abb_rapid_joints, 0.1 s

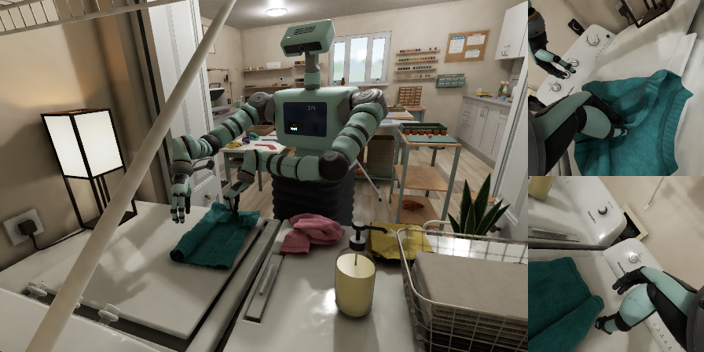R joints 58 30 -35 74 70 -72 23, 630 -97 127, 13 5 -99, 81 57 14, 53, tips 13 6 104, 18 72 106, 3 72 105. L joints 65 10 -75 93 54 -103 117, 424 -108 33, 5 -1 -100, -98 17 -5, 0, tips 12 -32 106, 18 -42 105, 3 -40 106. Torso joints 345. Base. Camera 1011 471 470, -75 -56 -35, -58 82 -6
T_ROB_R: MoveAbsJ [57.7,29.7,-35.0,74.2,70.0,-71.6,22.9], vmax, fine, tool0;
T_ROB_R: g_MoveTo 53.0;
T_ROB_R: Set_thumb [12.8,6.5,104.3];
T_ROB_R: Set_index [17.7,71.9,105.5];
T_ROB_R: Set_middle [3.4,72.2,105.0];
T_ROB_L: MoveAbsJ [64.9,10.2,-75.4,92.8,54.3,-103.1,116.8], vmax, fine, tool0;
T_ROB_L: g_MoveTo 0.0;
T_ROB_L: Set_thumb [12.5,-31.6,105.7];
T_ROB_L: Set_index [18.1,-41.6,105.4];
T_ROB_L: Set_middle [3.3,-39.6,106.0];
Set_torso [344.8];
Set_base [0.0,0.0,0.0];

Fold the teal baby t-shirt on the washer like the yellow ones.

T_ROB_R: MoveAbsJ [57.9,29.3,-35.1,73.5,70.0,-72.0,23.7], vmax, fine, tool0;
T_ROB_R: g_MoveTo 52.6;
T_ROB_R: Set_thumb [12.9,6.2,104.2];
T_ROB_R: Set_index [17.6,71.5,105.5];
T_ROB_R: Set_middle [3.5,72.4,105.0];
T_ROB_L: Set_thumb [14.4,-50.1,97.8];
T_ROB_L: Set_index [16.6,-32.2,100.4];
T_ROB_L: Set_middle [3.7,-36.0,102.6];
